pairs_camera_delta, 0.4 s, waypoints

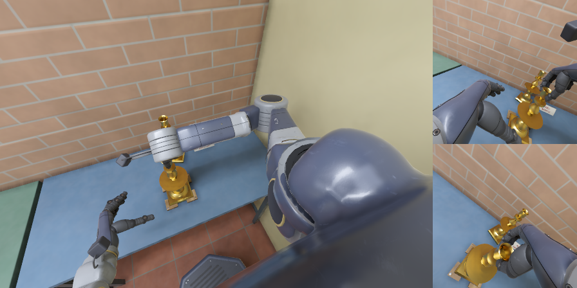R -177 59 603, -1 64 77, -41 -70 58, 27, tips 15 25 124, 24 66 126, 6 67 125, -10 43 56, -22 42 51. L -244 191 518, 43 -20 88, 84 46 -30, 96, tips 15 12 123, 21 -106 124, 4 -106 125, -13 -107 122, -28 -104 102. Base. Camera 762, 0 -64 -77

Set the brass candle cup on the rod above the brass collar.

R: position x=+0 y=+2 z=+1 rotation rx=-0.2 ry=+33.7 rz=+38.9 grip=-15 thumb thumb_x=+4 thumb_y=+17 thumb_z=-4 index index_x=-2 index_y=-10 index_z=-3 middle middle_x=+0 middle_y=-7 middle_z=-2 ring ring_x=+0 ring_y=-1 ring_z=+0 little little_x=+0 little_y=+0 little_z=+0 | L: position x=-1 y=+0 z=+0 rotation rx=+0.1 ry=+0.0 rz=+0.0 | base forward=+0 left=+0 turn_left=+0.0
